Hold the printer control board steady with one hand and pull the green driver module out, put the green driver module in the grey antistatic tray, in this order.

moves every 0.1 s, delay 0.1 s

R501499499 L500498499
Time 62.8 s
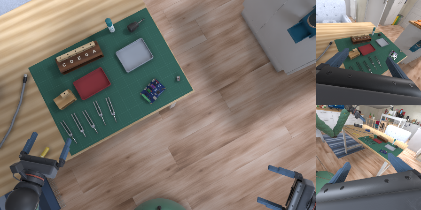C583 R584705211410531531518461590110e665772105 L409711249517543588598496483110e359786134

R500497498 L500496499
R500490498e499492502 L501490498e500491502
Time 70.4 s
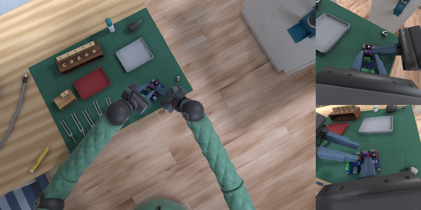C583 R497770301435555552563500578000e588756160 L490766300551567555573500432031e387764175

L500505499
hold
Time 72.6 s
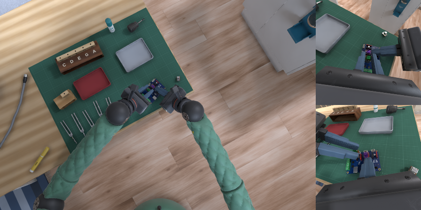C583 R497770301435555552563500578000e588756160 L490763300551567555573500432019e387763176

hold
hold
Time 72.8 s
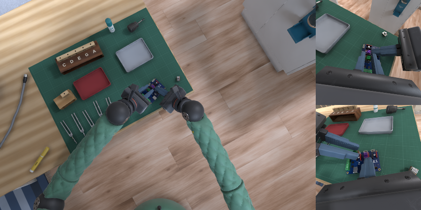C583 R497770301435555552563500578000e588756160 L490764300551567555573500432019e387764176

hold
hold
L500499500
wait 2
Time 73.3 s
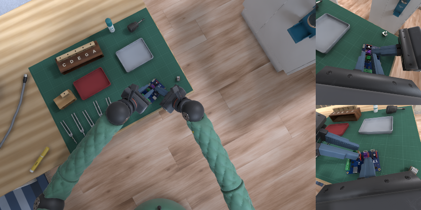C583 R497770301435555552563500578000e588756160 L490764300551567555573500432019e387763176

hold
R501512498 L498490505e505499506
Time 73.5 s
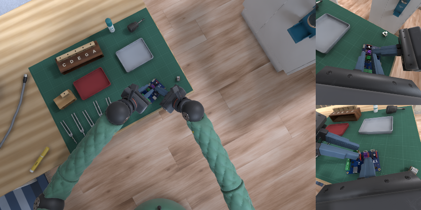C583 R497770301435555552563500578000e588756160 L490764300551567555573500432019e387763176

R500507498 L495481512
R500500499 L490479525
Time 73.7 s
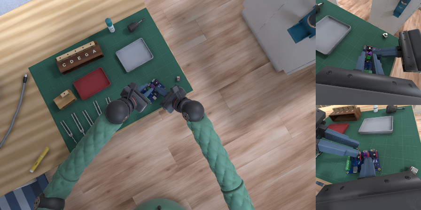C583 R497770301435555552563500578000e589756160 L489760303551567555573500432019e387762178

R500493499 L485483536
R502486497499500498500 L482488543
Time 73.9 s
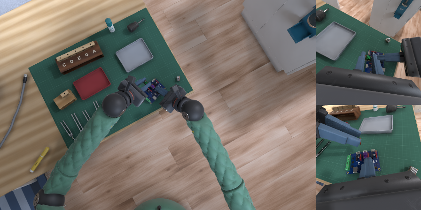C583 R497769301436557551563501578000e589755161 L485757311551567554573500432019e388759183

R505480493 L482493545
R510479489 L481500546
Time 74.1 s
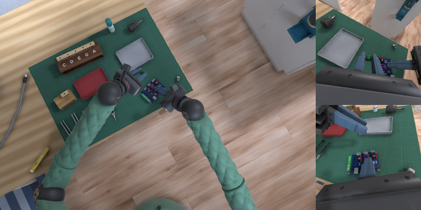C583 R498766301436558551563500578000e591754161 L481756322551567554573499432019e390756189

R513479488500500500510 L482508545e521492523
R513480488500500500509 L485515536e521497517
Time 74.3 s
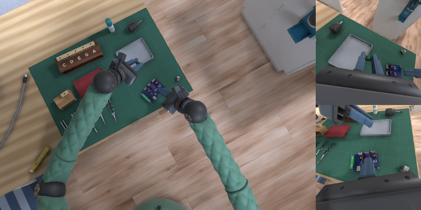C583 R501761298436558551563500578000e595754160 L477758332551567554573499432019e393753193

R513482488500500500521 L489520527
R513484489e507501497 L493520516
